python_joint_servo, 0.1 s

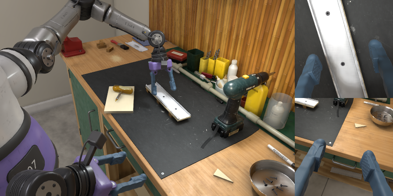R joints 62 38 -64 131 -129 53 41, 431 9 1071, 44 77 -47, 81 -57 -17, 56. L joints 7 106 -30 95 -56 56 -64, 397 560 943, 22 -26 -94, -78 -63 0, 74. Torso joints 244. Camera 571 -353 1513, -22 81 -55, 97 26 0
right.servo_j([1.091, 0.671, -1.113, 2.279, -2.260, 0.930, 0.711])
right.gripper.move(0.056)
left.servo_j([0.119, 1.848, -0.529, 1.662, -0.969, 0.970, -1.110])
left.gripper.move(0.074)
torso.move(0.244)

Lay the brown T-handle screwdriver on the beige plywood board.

right.servo_j([1.091, 0.671, -1.113, 2.279, -2.260, 0.931, 0.711])
left.servo_j([0.249, 1.972, -0.701, 1.784, -0.870, 0.944, -1.224])
